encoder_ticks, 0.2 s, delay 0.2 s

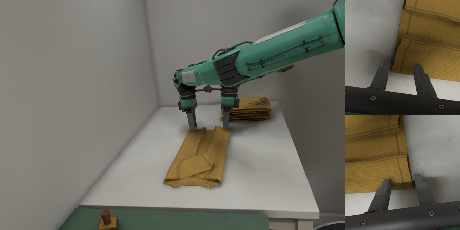R joints 52 28 -72 100 -125 82 56, 556 -57 809, 12 17 -98, 19 -97 -15, 41. L joints 72 -5 -88 41 75 -88 -122, 689 -32 810, -12 11 -99, -19 97 13, 41. Torso joints 660. Base. Camera 242 1090 1259, 41 -86 -31, -91 -39 -12
2644,2369,1224,3188,628,2976,2682,41,2864,1994,1050,2515,2907,1050,664,41,660,0,0,2048

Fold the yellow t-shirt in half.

2638,2366,1220,3179,622,2967,2679,41,2856,1986,1048,2496,2902,1059,654,41,660,0,0,2048
